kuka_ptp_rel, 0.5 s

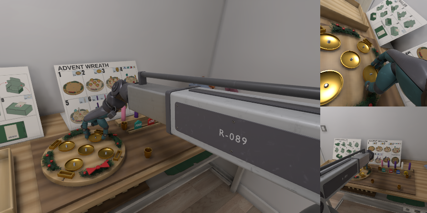R joints -3 78 175 33 -55 -61, 749 136 52, 1 0 -100, 63 77 1, 49, tips 14 15 122, 24 78 123, 6 79 123, -8 28 64, -17 31 57. Torso joints 693. Base. Camera 126 280 493, 73 -53 -43, -54 -84 10

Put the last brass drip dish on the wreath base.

PTP_REL {A1 0.05, A2 -0.26, A3 0.2, A4 0.12, A5 0.19, A6 -0.22}
GRIP(33.9)
